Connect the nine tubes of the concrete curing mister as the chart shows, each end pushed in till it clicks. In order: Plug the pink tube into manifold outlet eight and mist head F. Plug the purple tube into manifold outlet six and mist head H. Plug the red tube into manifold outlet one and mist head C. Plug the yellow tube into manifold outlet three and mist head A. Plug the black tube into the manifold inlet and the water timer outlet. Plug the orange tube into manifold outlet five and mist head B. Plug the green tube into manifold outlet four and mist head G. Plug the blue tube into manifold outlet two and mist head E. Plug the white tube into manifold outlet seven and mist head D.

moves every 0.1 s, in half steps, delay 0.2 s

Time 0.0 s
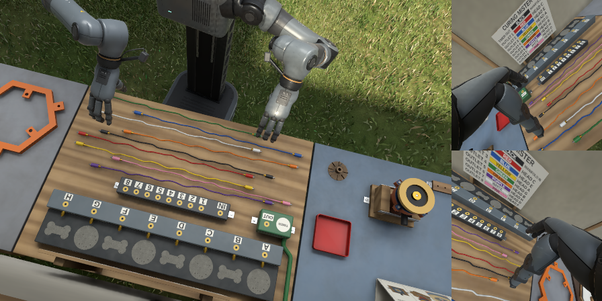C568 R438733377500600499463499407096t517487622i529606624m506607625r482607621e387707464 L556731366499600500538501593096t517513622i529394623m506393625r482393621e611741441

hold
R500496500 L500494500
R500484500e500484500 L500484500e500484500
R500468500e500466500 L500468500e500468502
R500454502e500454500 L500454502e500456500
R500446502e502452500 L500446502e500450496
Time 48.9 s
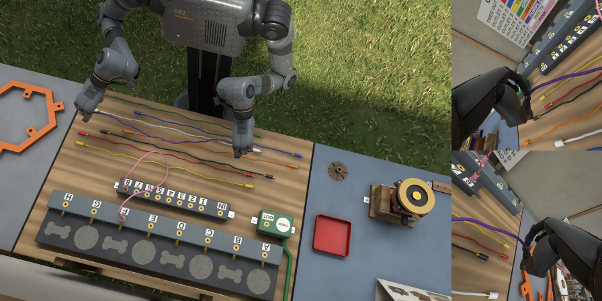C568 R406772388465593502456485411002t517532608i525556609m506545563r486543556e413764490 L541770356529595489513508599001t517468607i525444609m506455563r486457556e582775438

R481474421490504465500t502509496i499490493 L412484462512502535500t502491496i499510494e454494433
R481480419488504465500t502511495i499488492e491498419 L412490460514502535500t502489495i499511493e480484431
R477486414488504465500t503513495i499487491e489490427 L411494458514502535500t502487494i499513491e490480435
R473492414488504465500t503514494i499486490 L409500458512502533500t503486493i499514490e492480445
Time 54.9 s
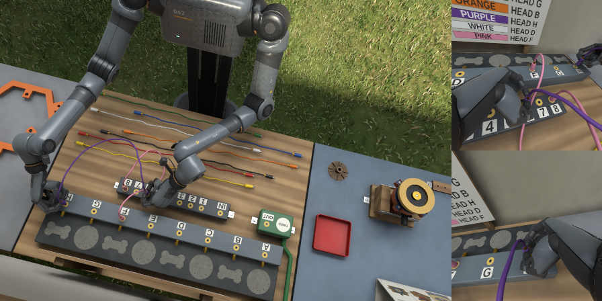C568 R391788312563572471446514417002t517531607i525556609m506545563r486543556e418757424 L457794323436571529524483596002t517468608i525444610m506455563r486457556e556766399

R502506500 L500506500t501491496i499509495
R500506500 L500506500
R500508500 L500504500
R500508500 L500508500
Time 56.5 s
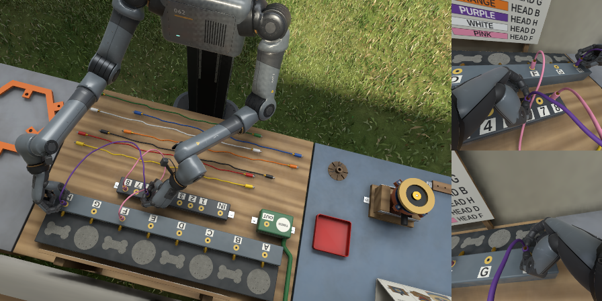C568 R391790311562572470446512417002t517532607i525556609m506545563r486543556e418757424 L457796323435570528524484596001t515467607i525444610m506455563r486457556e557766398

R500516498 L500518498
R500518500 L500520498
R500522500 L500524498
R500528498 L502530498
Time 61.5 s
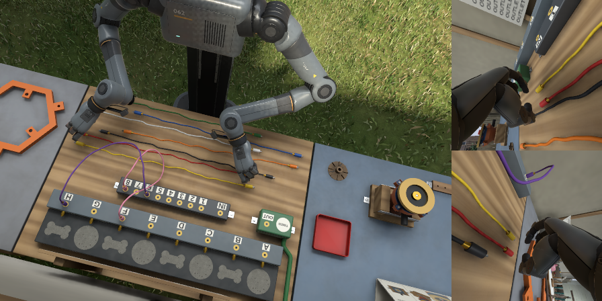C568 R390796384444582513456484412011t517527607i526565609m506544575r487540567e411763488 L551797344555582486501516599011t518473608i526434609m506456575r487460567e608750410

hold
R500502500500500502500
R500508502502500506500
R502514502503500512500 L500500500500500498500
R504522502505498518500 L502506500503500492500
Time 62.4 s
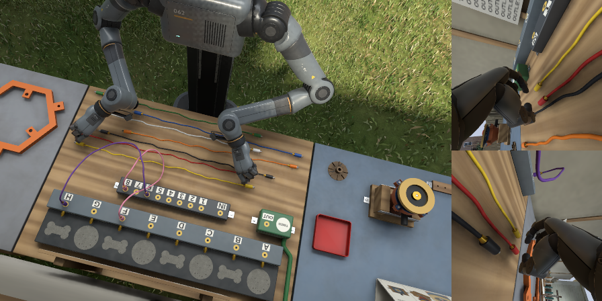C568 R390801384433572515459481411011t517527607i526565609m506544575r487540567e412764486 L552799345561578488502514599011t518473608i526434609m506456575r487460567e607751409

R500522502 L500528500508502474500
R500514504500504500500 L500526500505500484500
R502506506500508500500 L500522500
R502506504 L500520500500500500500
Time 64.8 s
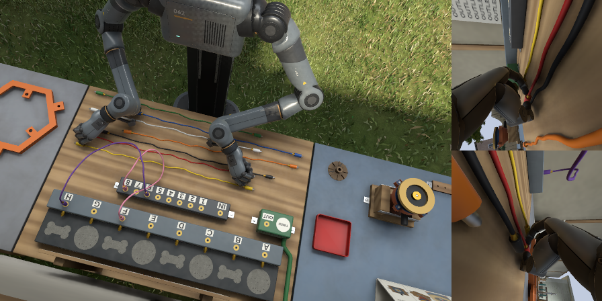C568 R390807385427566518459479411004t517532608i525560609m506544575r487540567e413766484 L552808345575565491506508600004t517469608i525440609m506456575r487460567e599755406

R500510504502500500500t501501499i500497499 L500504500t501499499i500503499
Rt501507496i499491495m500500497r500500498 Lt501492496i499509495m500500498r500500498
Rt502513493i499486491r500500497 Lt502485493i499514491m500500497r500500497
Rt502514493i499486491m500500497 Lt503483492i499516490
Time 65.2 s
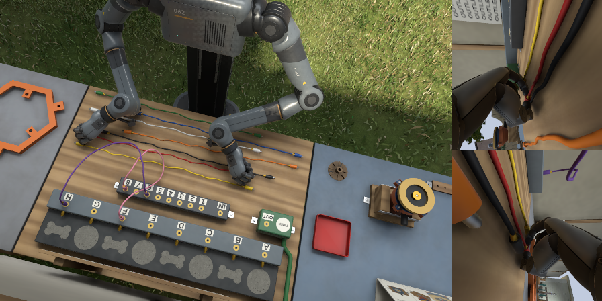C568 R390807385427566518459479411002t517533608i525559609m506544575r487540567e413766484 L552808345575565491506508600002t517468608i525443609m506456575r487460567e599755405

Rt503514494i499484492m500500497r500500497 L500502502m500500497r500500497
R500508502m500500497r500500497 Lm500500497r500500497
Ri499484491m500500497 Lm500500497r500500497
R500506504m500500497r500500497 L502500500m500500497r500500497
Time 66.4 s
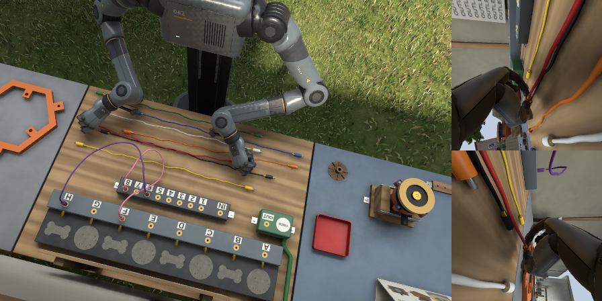C568 R392802394427566518459480411001t516534607i525558609m506544564r487542557e412762493 L554802352575566491506508600001t516467608i525444610m506456564r487458557e603754409

R523436522497498482500t503511495i499487492 L510470555503500508500t503488494i499512492
R525418480498498474500t503513494i499486491 L499448522505500518500t503486493i499513491e524492538
R535416454498498470500t504515493i499485490 L488436493506498524500t504485493i499515490e513508543
R546424443496498470500 L483432477506498528500t504483492i499516489e500516538
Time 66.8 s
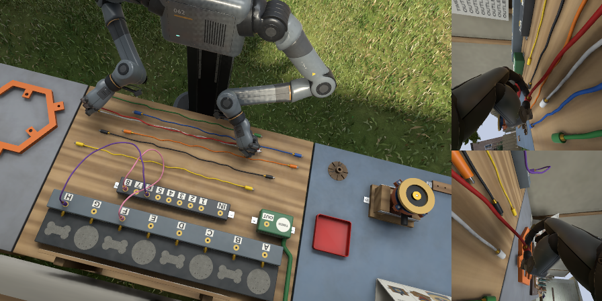C568 R398790407434573516459482411001t516534607i525558609m506545563r486543556e412754506 L557796369572569491506507600001t516467607i525444610m506455563r486458556e610751416

R556436439494498470500t504514494 L480432467506500530500e486526531
R562448436496496468500t503509496i499488493m500500499 L479436461506500530500t504485493i499515490e470540524
R566456434496496468500t502507498i499491495 L475442454506500530500t504484492i499516489e453550515
R569464432496496470500i499490494 L473448448506500530500t504485493i499515490e448544497
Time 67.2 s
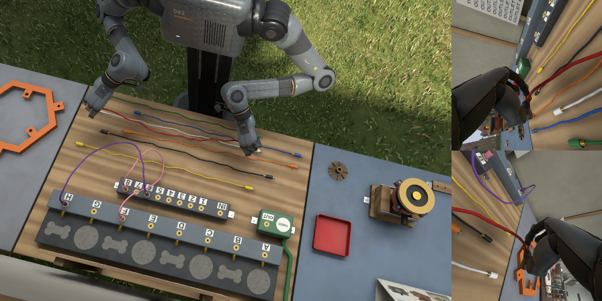C568 R409775395452587512457489410001t516534607i525558609m506545563r486543556e414763494 L553782364555583495504503600001t516467608i525444610m506455563r486458556e611754425

R569472432496498470500i499491495 L474456442506500530500t503490495i499511493r500499500
R571476432494498468500t503508497m500500501 L474462438504500530500t503493497i500508495
R573480433494496468500t503507497 L472468436504500530500
R575482433496496470500t503509497i499490494 L470472436506500530500t502492496i499509494
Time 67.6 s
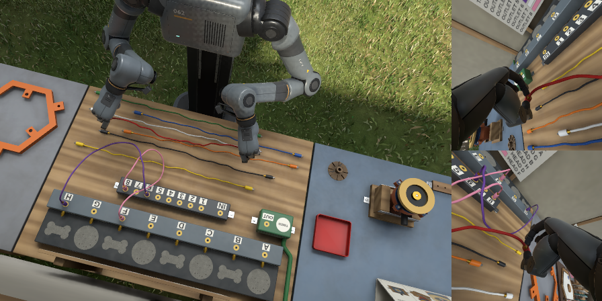C568 R425768380473596509458496409001t516533607i525557609m506545563r486543556e420772470 L546772353534594500504498600001t516467608i525444610m506455563r486457556e601763424

R575486433496496470500t503511496i499488493 L470476432506500530500t502490495i499511493e469500452
R572492435494498470500t503512495i499487492 L470480430506498530500t503488494i499512492e473496454
R575494433494498468500t503514494i499485490e526494446 L472484430504498530500t503486493i499513491
R575496433494496468500t504515493i499484489e493484447 L472488430504500532500t504485493i499515490
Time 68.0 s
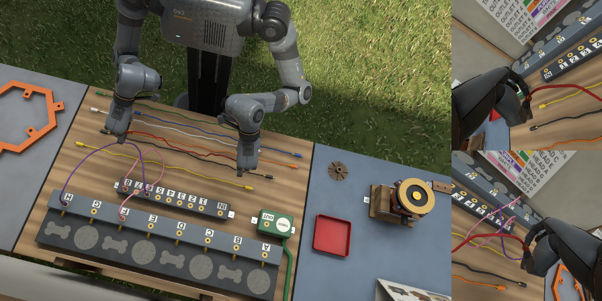C568 R440765367493600506460502408001t517533607i525557609m506545564r486543556e430774452 L540767341514599505504495600001t516467608i525444610m506455563r486457556e592765414

R574500435494496470500t504516492i499483488e487482453 L473492428504500532500t504483492i499516489
R572504435494496470500e491482459 L471496426506500530500
R575506433494498468500e492482463 L473500426506498530500
R575510433494498468500e498484466 L475504426504498532500
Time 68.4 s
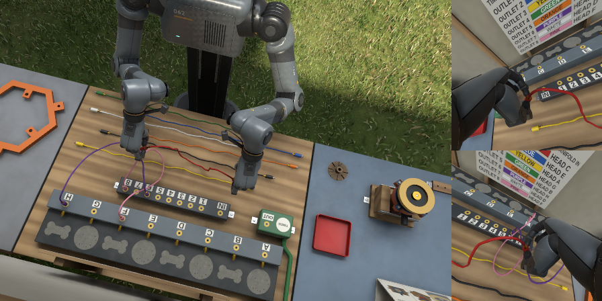C568 R459764351518598502464508407001t516534607i525557610m506545564r486543556e432772440 L532764323488599510505490599001t516467608i525444610m506455563r486457556e584765406

R574514435494496468500e500486470 L475510426504498532500
R574516435492496467500e500486472 L475514428506498530500
R572520435492498467500e496482472 L475518428506500530500
R572528437494498468500e504486474 L475522428504500530500
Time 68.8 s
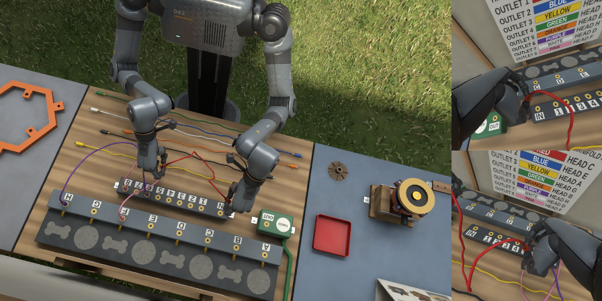C568 R476766336540591500470513406001t516534607i525557610m506545564r486543556e432768431 L526765308465592515507487599001t515467608i525443610m506455563r486457556e576763398

R570534438494498470500e506486474 L476530430504498530500
R570542438494498470500e502484474 L478538432504498530500
R566552442494500474500e504482472 L480548439504498528500
R560560448495500482500e504478468 L484556445503498522500
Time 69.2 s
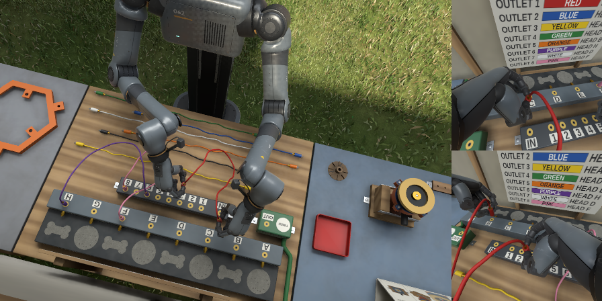C568 R491771324558582499475516405001t516534607i525557610m506545564r486543556e433764425 L520769294447583519511484598001t515467608i525443610m506455563r486457556e569759391

R543562461497500490500e498476470 L489560459501498512500
R526560474e499484480 L494556474
R511550487e506496494 L497544488
R504536496e508502503 L498532496
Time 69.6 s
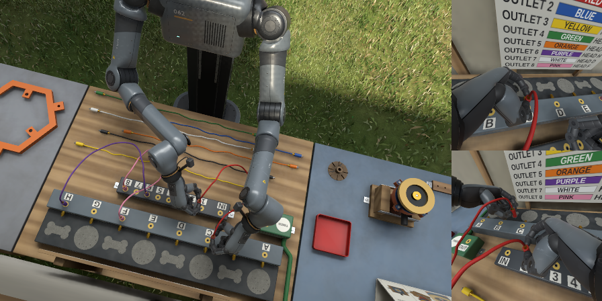C568 R505784312569573498478518404001t516534607i525557610m506545564r486543556e434759417 L515781282434572522513483598001t515467608i525443610m506455563r486457556e564755385

R500522502t505514494i499485489e500500502 L502518500t505485492i499515489
R498512502t504509496i499488492m500500499e492498499 L502508500t504490495i499511493
Rt504506498i499491494e494498498 L500504500t503493497i499509495
hold
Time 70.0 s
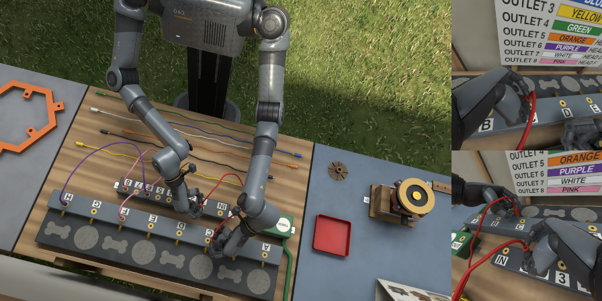C568 R507791311569572497478517404001t516534607i525557610m506545564r486543556e435758416 L515787281434572521513483598001t516467608i525443610m506455563r486457556e562754384

R500500500
hold
hold
hold
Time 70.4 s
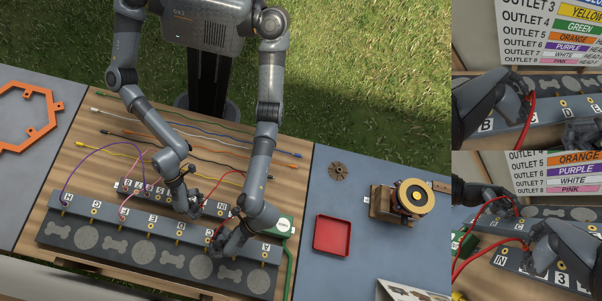C568 R506791311569572497478517404002t517533608i525557609m506545563r486543556e434758416 L515788281434572521513483598001t516467608i525444610m506455563r486457556e562754384

hold
R500504502498500498500 L494502504
R502508504496500496500 L488506507498500500500
R502510504496500494500 L485508509
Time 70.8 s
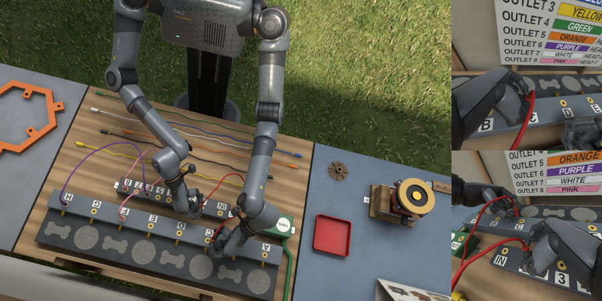C568 R507791311569572497478517404002t517533608i525557609m506545563r486543556e434758416 L515788281434573521513483598001t516467608i525444610m506455563r486457556e562754384

R502510502 L488508507498500500500
R500506500498500498500
hold
hold
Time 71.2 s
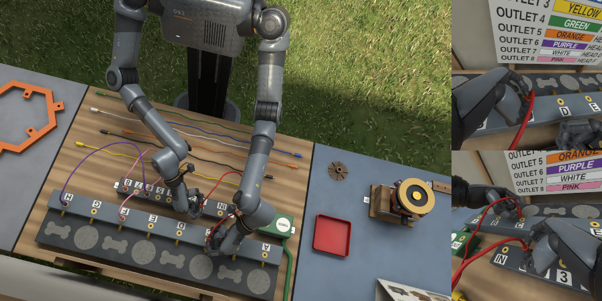C568 R507793312571570496479516404002t517533608i525557609m506545563r486543556e434759418 L512789283434573520513485598001t516467608i525444610m506455563r486457556e561756386

R500500502 L500500500
hold
L500500500498500498500
R498502500498500498500 L500500498494500498500
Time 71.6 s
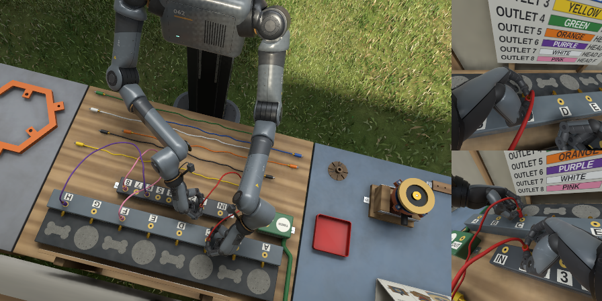C568 R507793312571570495479515404002t517533608i525557609m506545563r486543556e434760418 L512790283434573520513485598001t516467608i525444610m506455563r486457556e561756386

R498506500496500498500 L500504498
R500508500 L500508500
R502508500 L500510502
R500508500 L500510500
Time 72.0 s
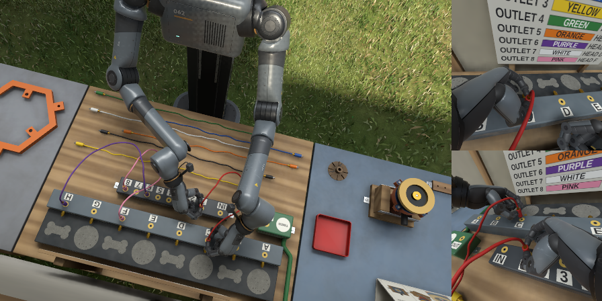C568 R507794312572569494479514403002t517533608i525557609m506545563r486543556e434760419 L512790282435574518512487598001t516467608i525444610m506455563r486457556e561756386

R500506500 L500508500
Rt502508497i499490493m500500501 Lt502491495i499508494
Rt502510496i499488492 L500504500t502489495i499510494
Rt502511496i499487491 Lt503487494i499511493
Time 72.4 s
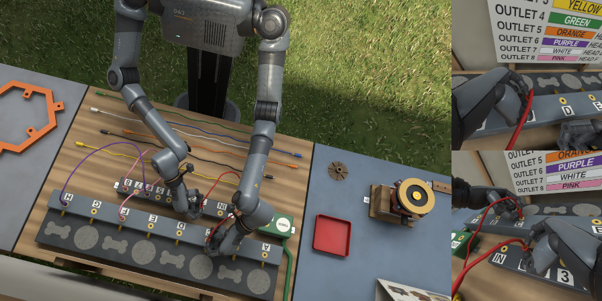C568 R507795311572569494479514403002t518533608i525557609m506545563r486543556e435760419 L512791282435574518512487598001t516468608i525444610m506455563r486457556e561756386

Rt503513495i499485490 Lt503485493i499513492
Rt504516493i499483488 L500504500t504482491i499515489
R500506500t504518491i499481486 L500506500t504480490i499517488
R500510500 L500510500
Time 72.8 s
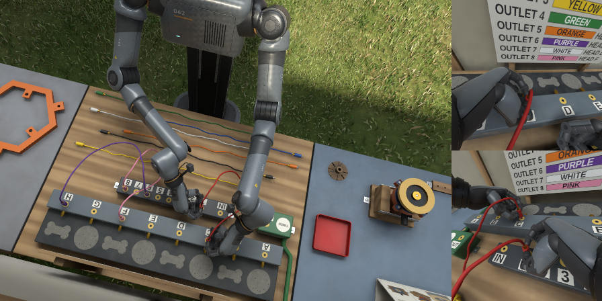C568 R507795311572569494479513403001t517533608i525557609m506545564r486543556e435760419 L512791282435574518512487598001t516468608i525444609m506455563r486457556e561756386

hold
R498510500 L500510500500500500500
R498512500 L500512498
R498514500 L500514498
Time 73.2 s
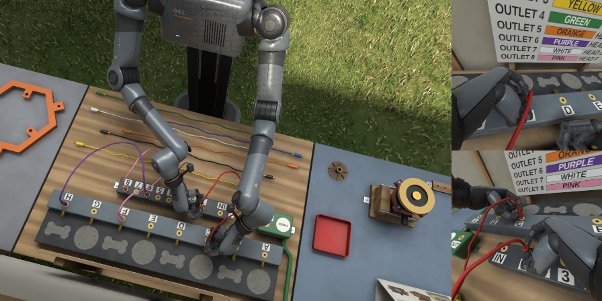C568 R507795311572569494479513403001t517533607i525557609m506545564r486543556e435760419 L512792282435574518512487598001t516468608i525444609m506455563r486457556e561756386

R498516500 L500514498
R498518500 L500518498
R498522500 L500522498
R498526500 L500526500
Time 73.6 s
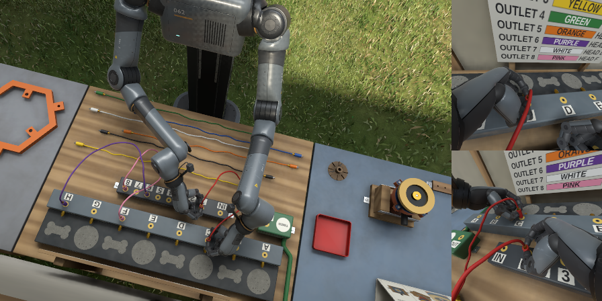C568 R507796311572569493479513403001t517533607i525557609m506545564r486543556e435760419 L512792282435574517512488599001t516468608i525444609m506455563r486457556e561756386

R498530500504500504500 L500530500
R498532500504500506500 L500532500
R496532500504502506500e496498498 L498532498
R496528500504502506500t503518491i499482488e492494495
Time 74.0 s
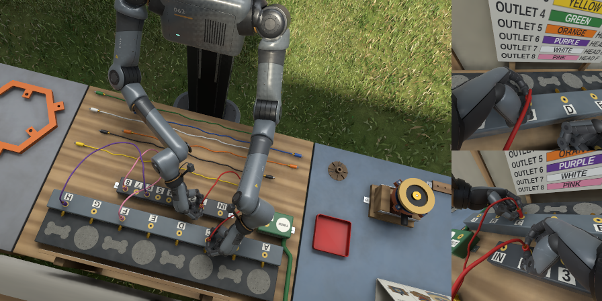C568 R507797312572569493479512403001t517533607i525557609m506545564r486543556e435760419 L512793282435574517512489599001t516468608i525444609m506455563r486457556e561756386

Re496498498 L500522500
hold
hold
hold
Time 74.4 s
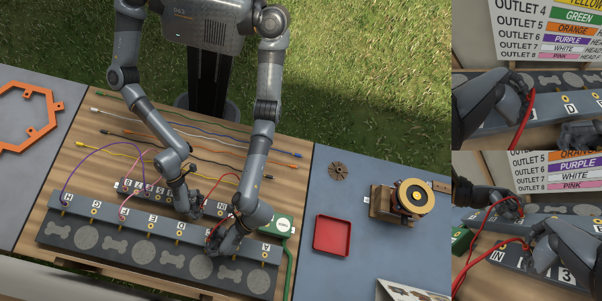C568 R507798312569572493478511403001t517534607i525557609m506545564r486543556e435759418 L512794282435574517512489599002t517468608i525444609m506455563r486457556e561756386

hold
hold
hold
R494518500t503515493i499485490 L500516500t503483491i499514491
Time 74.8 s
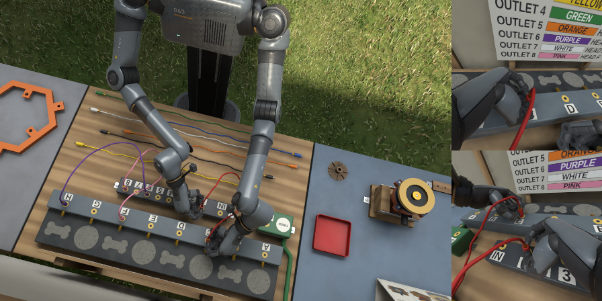C568 R507798312569572493478511403001t517534607i525557609m506545564r486543556e435759417 L512794282435574517512489599002t517468608i525444609m506455563r486457556e561756386

R496512500t501506498i500494497 L500510500t501493497i500506497
R496506500t500499500i500501500 L500504500t500501500i500499500
R496498500t500498500 L500498500
R496490500t500498500i500502500 L502490500t500502500i500498500
R494478500t500497500i500502500 L504480498t500503500i500497500
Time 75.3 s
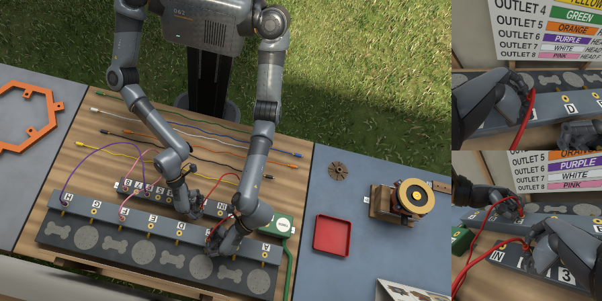C568 R507798312569572493478512403001t517534607i525558610m506545564r486543556e434759418 L512794282435574517512488598002t517468608i525444609m506455563r486457556e561757387

R486458503t500495500i500506500m500500501r500499501 L508466499t500506500i500494500m500500501r500501501
R476444506t501494501i501506499m500499505r500499505 L514454501i501492500m500501505r500501505
R461432512502500502500t501497500m500498507 L520442503499498492500t501502500m500500506
R447424519501500508500m500499508r500499505 L524438508495498484500m500500506r500501505
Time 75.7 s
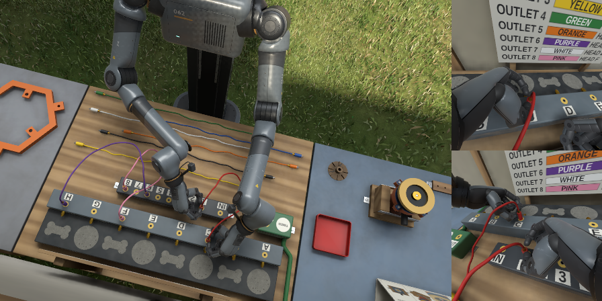C568 R506793312569572493478513403007t517530607i525561610m506545564r486543556e432759418 L513790282435574518512487598007t517472608i525441609m506455563r486457556e562756386

R432428530503502518500t500501500m500500506r500499505 L525440518493498478500m500500506r500501505
R423440539504504526500r500499505e437472508 L528448526494498474500m500500505
R419452545506504532500m500500502 L530456532494498472500m500500504r500501504
R417462545506502534500r500500502 L530464536494498470500m500500502
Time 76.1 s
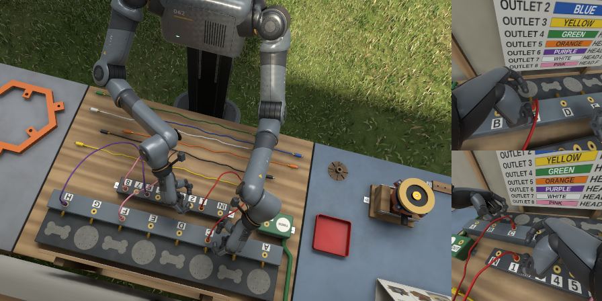C568 R494778316564576493476512404011t517527607i526565609m506544573r487541563e422756420 L518778283443581514510489599012t518473608i526434609m506456571r487459563e566757387

R417472547506502532500m500500501 L531470542494498470500
R413478548506504532500 L533478546492498471500
R413484550508504535500 L533486550492498471500
R412490552508504535500 L533490550494498470500
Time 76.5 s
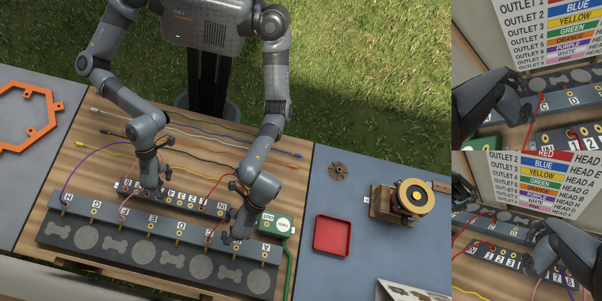C568 R476770325544589494470509405011t517527607i526566609m506544574r487541566e409750423 L526770291462592509505493600012t518474608i526434609m506456575r487459567e572759391

R412496552506504532500e452470535 L533496550494498470500
R413500550506504532500 L533502550494498470500
R411502550508504535500 L531508552494498470500
R411506550508504535500 L533510550494498472500
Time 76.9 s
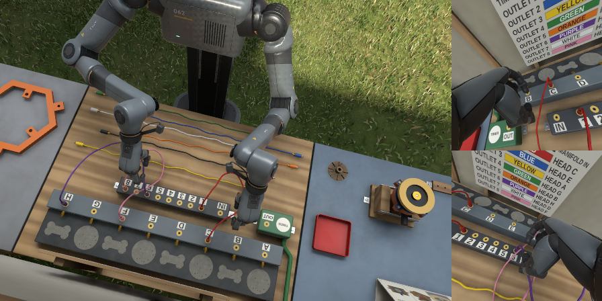C568 R456768336522598497465505406011t517527607i526566609m506544575r487541566e399745430 L534767301483598502502499600012t518474608i526434609m506456575r487459567e578761397

R413508550506506534500 L533514548494498472500
R413512550506506534500 L533518548494498470500
R413516550506504532500e467468548 L531522546494498470500
R415520551506504532500e469466550 L531526544494498470500
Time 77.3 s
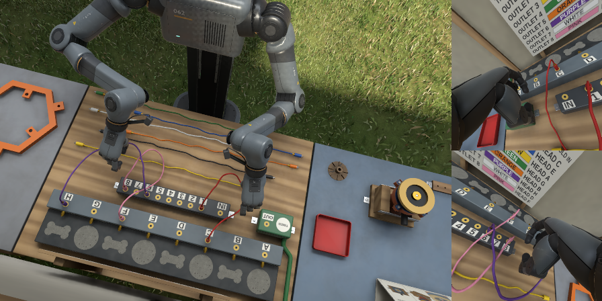C568 R439768346500600500462500408011t517527607i526566609m506544575r487541566e390739440 L541769311502600497501503600012t518474608i526434609m506456575r487459567e585763405

R417526549506504532500e475468548 L529532542494498472500
R417530549506506534500e479472547 L527536540494496472500
R417536547506506534500 L526540536494496472500
R419540545506504532500 L522544533494498472500
